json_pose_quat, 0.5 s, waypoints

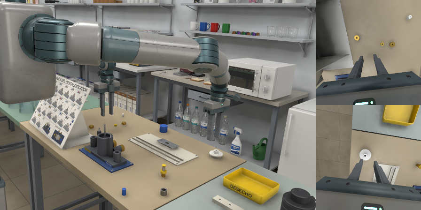R 741 -313 100, -1 1 -100, -100 0 1, 42. L 537 220 101, 0 0 -100, 100 1 0, 39. Base. Camera -276 -1027 590, 66 70 -28, 74 -67 5
{"right": {"position": [0.741, -0.313, 0.100], "rotation": [0.002, 0.708, -0.706, -0.006], "gripper": 0.042}, "left": {"position": [0.537, 0.220, 0.101], "rotation": [0.001, -0.705, -0.710, 0.000], "gripper": 0.039}, "base": [0.000, 0.000, 0.000]}

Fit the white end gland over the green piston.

{"right": {"position": [0.758, -0.325, 0.031], "rotation": [0.000, 0.708, -0.706, 0.000]}, "left": {"rotation": [0.000, -0.705, -0.709, 0.001]}}
